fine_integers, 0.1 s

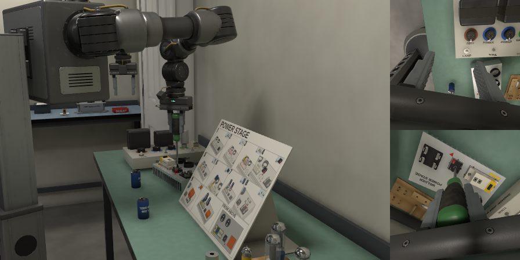R 448 -70 201, 0 0 -100, -50 87 0, 29. L 437 271 312, 0 0 -100, 82 -57 0, 60. Base. Camera -441 -1248 490, 63 76 -19, 77 -64 -1
44814,-7029,20147,-8108,30325,-57,2884,43705,27124,31192,27846,14538,50,6025,0,0,0

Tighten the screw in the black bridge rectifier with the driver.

44925,-7070,20034,-8777,30122,-45,35,43814,27126,31143,27851,14540,33,6025,-12,0,-4
